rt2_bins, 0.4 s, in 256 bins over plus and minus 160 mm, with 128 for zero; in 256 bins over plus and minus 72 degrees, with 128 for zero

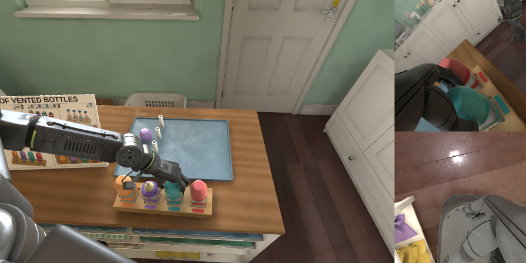R 182 -242 504, 47 68 -56, -40 -40 -83, 81, tips 13 -10 103, 18 89 104, 3 90 105, -11 90 102, -24 88 86. L 356 209 888, -1 -1 -100, -35 94 -1, 52, tips 11 -5 104, 21 -70 105, 5 -71 105, -9 -36 47, -18 -35 43. Base. Head 22 48. Camera 126 30 1468, 62 25 -74, 38 -93 0

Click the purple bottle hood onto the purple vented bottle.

0 128 128 128 128 128 128 0 128 128 128 128 128 128 128 128 128 128 128 128 128 128 128 164 171 163 129 128 160 44 129 133 128 128 122 128 128 122 128 128 130 133 129 130 132 128 128 128 128 128
